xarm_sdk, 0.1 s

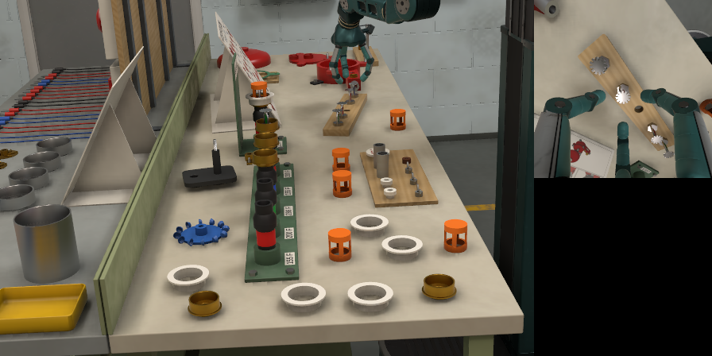R 272 -419 99, 0 0 -100, -15 99 0, 60, tips 0 -38 152, 33 19 152, -33 19 152. Base. Camera 548 1869 668, -1 -94 -35, -100 3 -7
arm.set_servo_cartesian([272.4, -419.0, 98.7, -180.0, 0.0, -171.2])
arm.set_gripper_position(344)
arm.move_thumb(0.0, -37.9, 152.2)
arm.move_index(33.2, 19.2, 152.1)
arm.move_middle(-33.3, 19.2, 152.1)
base.move(0.0, 0.0, 0.0)

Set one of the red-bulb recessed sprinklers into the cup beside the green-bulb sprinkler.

arm.set_servo_cartesian([273.3, -418.0, 85.1, -180.0, 0.1, -171.2])
arm.set_gripper_position(286)
arm.move_thumb(0.0, -29.9, 152.2)
arm.move_index(26.7, 15.7, 152.1)
arm.move_middle(-26.8, 15.7, 152.1)
base.move(-0.1, 0.0, 0.0)
